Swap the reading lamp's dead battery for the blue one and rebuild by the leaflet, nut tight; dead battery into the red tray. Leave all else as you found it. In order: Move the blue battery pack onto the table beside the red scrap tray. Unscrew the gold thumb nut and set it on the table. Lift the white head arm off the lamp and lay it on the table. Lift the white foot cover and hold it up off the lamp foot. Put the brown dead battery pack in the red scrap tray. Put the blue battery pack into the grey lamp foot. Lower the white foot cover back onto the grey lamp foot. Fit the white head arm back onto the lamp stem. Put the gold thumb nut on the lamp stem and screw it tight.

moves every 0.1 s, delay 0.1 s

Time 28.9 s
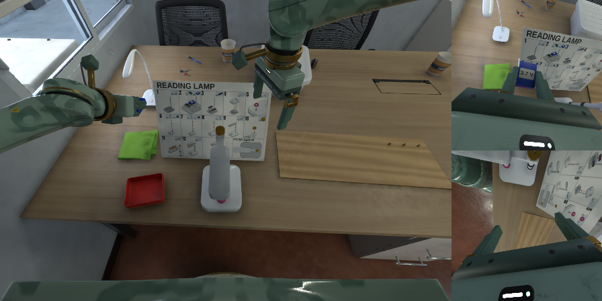C554 R525591340500600500462500592110e577507297 L434601356511565576599500486035e374564268 E500554

L520548466500497499500
L519547465500497500500
L520548465500497500500
L520547466500496500500
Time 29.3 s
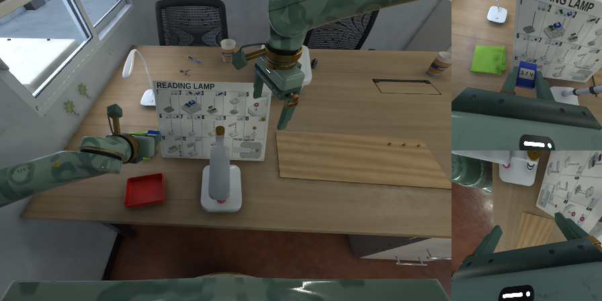C554 R525591340500600500462500592110e577507297 L442622342507564576600500490035e376576264 E500554

L519548466500496500500
L519548466500497500500
L519548465500497500500
L520547466500497500500
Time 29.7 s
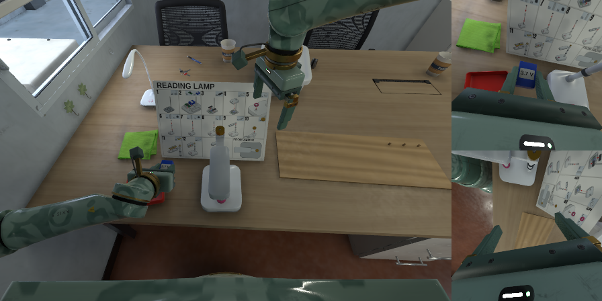C554 R525591340500600500462500592110e577507297 L450642328503564576600500495035e383589259 E500554

L519546468500497500500
L515543474500498500500
L510538482500498499500
L505528491
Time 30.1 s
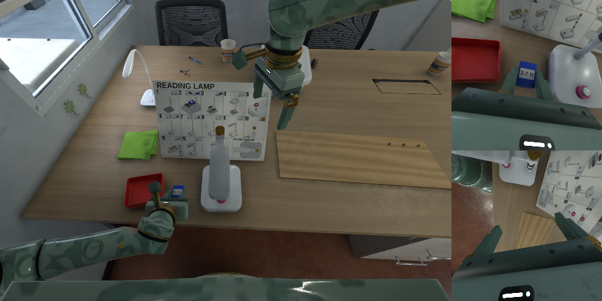C554 R525591340500600500462500592110e577507297 L457661317500564577600500499035e392601252 E500554

L502519496
L500511498
L501507499
hold
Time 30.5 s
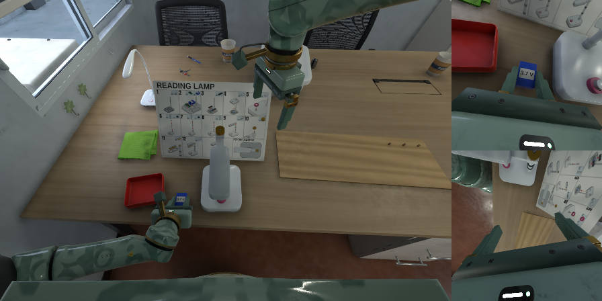C554 R525591340500600500462500592110e577507297 L458669315500564577600500500035e396604250 E500554

L500500500
hold
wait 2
L500502500
L500504500
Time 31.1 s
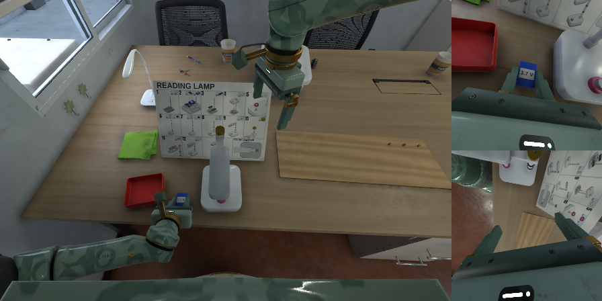C554 R525591340500600500462500592110e577507297 L458669315500564577600500500035e396604250 E500554

L500505500
L500506499
L500506499
L500505500
